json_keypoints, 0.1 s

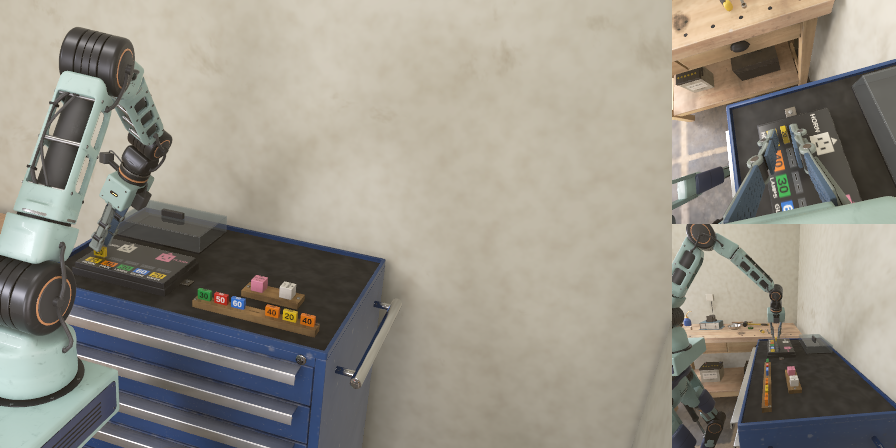R 507 213 1033, 0 45 -90, 100 0 0, 23. Base. Camera -683 -659 1700, 89 25 -39, 31 -95 9
{"arm": {"points": [506.7, 159.2, 1140.1, 485.7, 212.8, 1032.7, 528.3, 212.7, 1032.8]}, "base": [0.0, 0.0, 0.000]}

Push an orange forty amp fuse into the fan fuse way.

{"arm": {"points": [503.1, 126.4, 1160.2, 481.9, 179.8, 1052.7, 524.6, 179.8, 1052.7]}}
